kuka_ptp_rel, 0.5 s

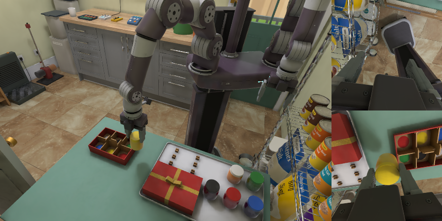R joints 60 32 38 87 1 23 -26, 255 -518 155, 0 1 -100, -56 -83 -1, 52. L joints -32 7 16 140 1 18 -3, 253 68 277, -1 0 -100, -56 -83 0, 94. Torso joints 835. Base. Camera 794 -519 738, -75 17 -64, 19 98 4

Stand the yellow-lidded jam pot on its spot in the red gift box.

R: PTP_REL {A1 10.77, A2 13.59, A3 -8.78, A4 -16.58, A5 0.88, A6 11.79, A7 -12.05}
R: GRIP(42.4)
L: PTP_REL {A1 0.15, A2 -0.04, A3 0.02, A4 0.06, A5 0.08, A6 -0.05, A7 -0.22}
